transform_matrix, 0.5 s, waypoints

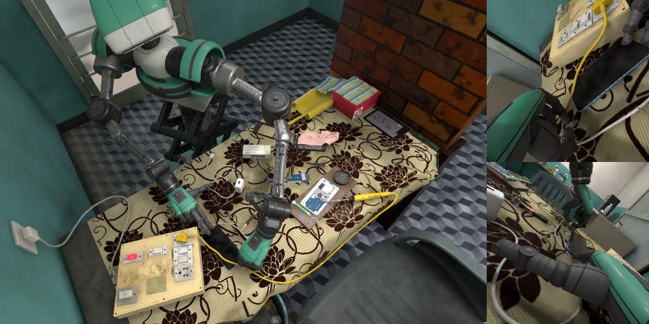R 494 355 -20, 10 30 -95, 39 86 32, 96, tips 120 18 56, 23 123 116, 4 139 114, -9 31 73, -18 34 64. L 556 603 11, 7 14 -99, -91 41 -1, 0, tips 18 -36 106, 19 -56 108, 6 -44 65, -10 -43 57, -21 -41 52. Camera 799 754 937, -50 -30 -81, -44 90 -7
right matrix: -0.915 0.391 0.099 0.494 0.402 0.864 0.302 0.355 0.032 0.316 -0.948 -0.020; gripper: 0.096; thumb: 0.120 0.018 0.056; index: 0.023 0.123 0.116; middle: 0.004 0.139 0.114; ring: -0.009 0.031 0.073; little: -0.018 0.034 0.064
left matrix: -0.401 -0.914 0.070 0.556 -0.902 0.407 0.145 0.603 -0.161 -0.006 -0.987 0.011; gripper: 0.000; thumb: 0.018 -0.036 0.106; index: 0.019 -0.056 0.108; middle: 0.006 -0.044 0.065; ring: -0.010 -0.043 0.057; little: -0.021 -0.041 0.052

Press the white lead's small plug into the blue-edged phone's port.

right matrix: -0.915 0.392 0.096 0.493 0.402 0.866 0.298 0.355 0.034 0.311 -0.950 -0.019; index: 0.024 0.125 0.115; middle: 0.005 0.132 0.118; little: -0.018 0.034 0.065
left matrix: -0.433 -0.901 0.000 0.558 -0.896 0.431 0.106 0.603 -0.096 0.046 -0.994 0.000; thumb: 0.019 -0.040 0.105; index: 0.020 -0.052 0.106
